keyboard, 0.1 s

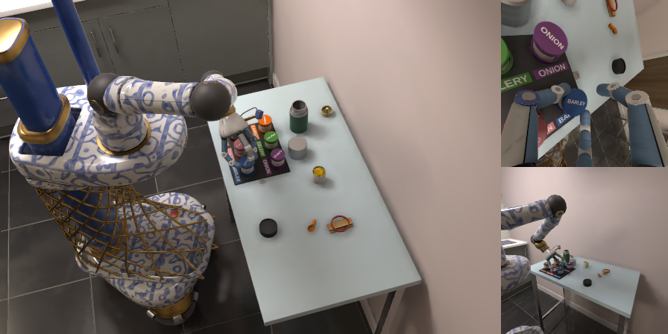R -87 1332 1010, 36 71 -60, -57 -34 -75, 48, tips 0 -33 146, 26 15 146, -28 18 146. Camera 2139, -5 80 59, 100 6 0

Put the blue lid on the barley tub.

> r6 z4 thumb 0 -2 0
